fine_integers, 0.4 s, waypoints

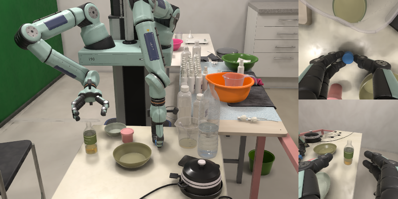R 589 -86 127, 94 24 -25, 25 -97 0, 91, tips 0 -57 176, 15 56 178, -15 56 178. L 630 220 24, 0 0 -100, 98 19 0, 20, tips 0 24 175, 15 -20 178, -15 -17 177. Camera 1835 325 737, -91 -11 -39, -11 99 -3
58923,-8632,12651,-23522,-2963,-18172,9077,0,-5718,17614,1517,5611,17822,-1517,5606,17813,63040,22036,2368,-20009,-24217,43,2006,0,2433,17514,1517,-1975,17790,-1517,-1670,17718

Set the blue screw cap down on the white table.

61995,-8198,9303,-23563,-2949,-18132,9116,0,-5690,17614,1517,5580,17821,-1517,5610,17813,63029,21989,2434,-20032,-24225,28,510,0,331,16713,1517,126,16889,-1517,-170,17118
